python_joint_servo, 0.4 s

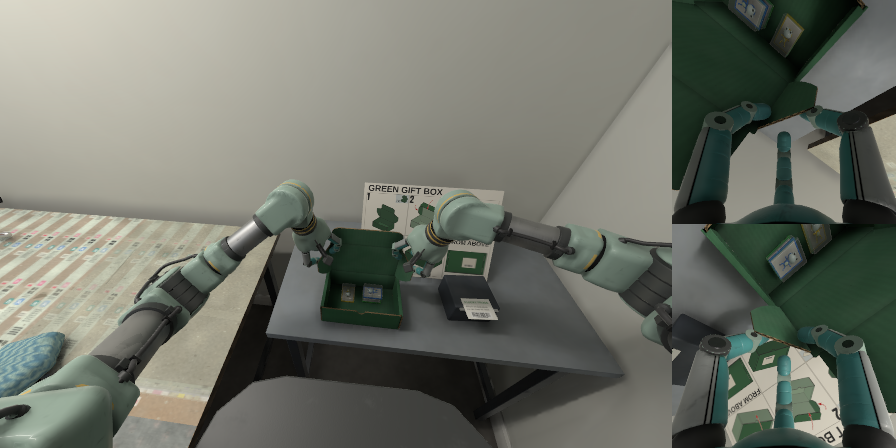R joints 78 40 -86 105 91 -85 68, 560 -145 173, 32 18 -93, 86 36 37, 37, tips 0 -26 146, 22 14 146, -23 14 147. L joints 53 22 -47 102 91 -123 72, 564 91 173, 32 -19 -93, -84 39 -37, 37, tips 0 27 146, 22 -13 146, -24 -14 147. Torso joints 419. Base. Head 6 41. Camera 110 8 681, 75 8 -66, 10 -99 0
right.servo_j([1.366, 0.692, -1.499, 1.829, 1.597, -1.476, 1.190])
right.gripper.move(0.037)
right.move_thumb(0.000, -0.026, 0.146)
right.move_index(0.022, 0.014, 0.146)
right.move_middle(-0.023, 0.014, 0.147)
left.servo_j([0.931, 0.392, -0.823, 1.783, 1.581, -2.148, 1.264])
left.gripper.move(0.037)
left.move_thumb(0.000, 0.027, 0.146)
left.move_index(0.022, -0.013, 0.146)
left.move_middle(-0.024, -0.014, 0.147)
torso.move(0.419)
base.move(0.000, 0.000, 0.000)
head.move(0.100, 0.720)

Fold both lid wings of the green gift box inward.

right.servo_j([1.365, 0.665, -1.515, 1.854, 1.575, -1.488, 1.590])
right.move_thumb(0.000, -0.027, 0.147)
right.move_index(0.020, 0.015, 0.146)
right.move_middle(-0.023, 0.014, 0.146)
left.servo_j([0.916, 0.367, -0.836, 1.809, 1.560, -2.160, 1.644])
left.move_thumb(0.000, 0.028, 0.147)
left.move_index(0.019, -0.014, 0.146)
left.move_middle(-0.023, -0.013, 0.147)
torso.move(0.418)
